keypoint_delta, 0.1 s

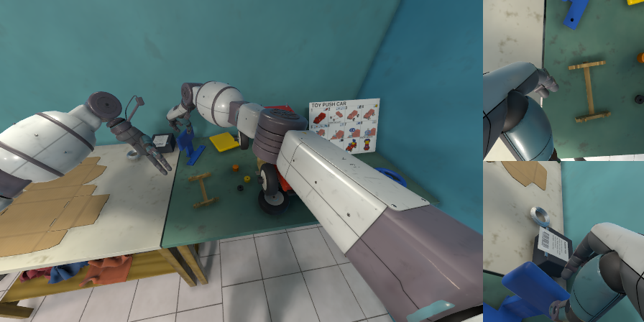R -310 442 749, 1 96 28, -98 -5 22, 23, tips 21 28 153, 22 88 155, 9 54 93. L -291 411 447, 70 50 -51, 24 -84 -48, 119, tips 21 28 143, 30 -144 144, 5 -144 145. Base. Head -9 41. Camera 1410, 0 66 75, 100 0 0

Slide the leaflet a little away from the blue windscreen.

R502464482496500501504500499t500500500i499501500m500500500 L500500500t500500499i500499500m500499500 B500500500 E499500
